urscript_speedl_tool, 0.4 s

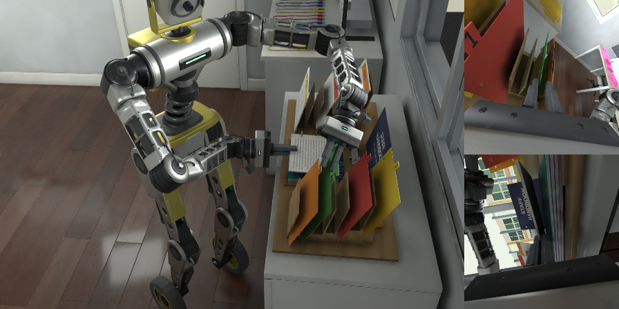R 142 966 1233, 100 6 -4, -7 100 -7, 3. L 211 861 1027, -41 58 -71, -88 -46 13, 14. Base. Camera 1894, -3 62 78, 100 5 0

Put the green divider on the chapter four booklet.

speedl(in_tool([0.000, -0.002, 0.000, 0.00, 0.00, 0.00]), a=5) # right
rq_move(214) # right
speedl(in_tool([-0.002, 0.000, 0.003, 0.00, 0.00, 0.00]), a=5) # left
rq_move(254) # left
set_base([0.000, 0.000, 0.000])
